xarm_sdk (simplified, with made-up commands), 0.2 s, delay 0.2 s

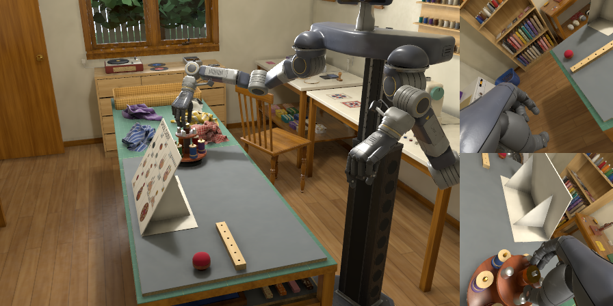R 400 -626 195, 0 -1 -100, 87 49 -1, 35, tips 15 22 124, 24 71 125, 6 71 125, -10 40 65, -21 39 59. L 442 357 316, 0 0 -100, -97 26 0, 19, tips 15 -23 124, 15 -70 125, 7 -43 74, -10 -40 66, -21 -39 59. Base. Camera 1309 999 841, -53 -75 -39, -81 58 -2
right.set_servo_cartesian([400.0, -625.9, 195.1, -179.7, 0.2, 119.0])
right.set_gripper_position(307)
right.move_thumb(15.0, 21.7, 124.2)
right.move_index(24.2, 71.4, 125.2)
right.move_middle(6.1, 71.4, 125.0)
right.move_ring(-10.1, 39.9, 65.5)
right.move_little(-21.5, 38.9, 59.4)
left.set_servo_cartesian([442.2, 356.9, 315.8, -180.0, 0.3, -105.1])
left.set_gripper_position(166)
left.move_thumb(14.9, -22.9, 124.1)
left.move_index(15.2, -70.4, 125.2)
left.move_middle(6.6, -43.0, 74.3)
left.move_ring(-9.9, -40.1, 65.9)
left.move_little(-21.0, -39.3, 59.5)
base.move(0.0, 0.0, 0.0)

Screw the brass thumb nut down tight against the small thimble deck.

right.set_servo_cartesian([401.4, -624.6, 196.3, -180.1, 0.0, 132.9])
right.move_thumb(14.5, 20.9, 124.3)
right.move_index(24.2, 71.5, 125.2)
right.move_middle(6.1, 71.5, 125.0)
right.move_ring(-10.1, 40.0, 65.6)
right.move_little(-20.9, 38.9, 58.6)
left.set_servo_cartesian([442.5, 356.7, 315.7, -180.0, 0.2, -105.1])
left.set_gripper_position(168)
left.move_thumb(15.1, -22.9, 123.8)
left.move_index(15.1, -70.8, 125.1)
left.move_middle(6.5, -43.1, 74.6)
left.move_ring(-10.0, -40.0, 65.9)
left.move_little(-21.3, -39.3, 59.3)
base.move(-0.1, 0.0, 0.0)
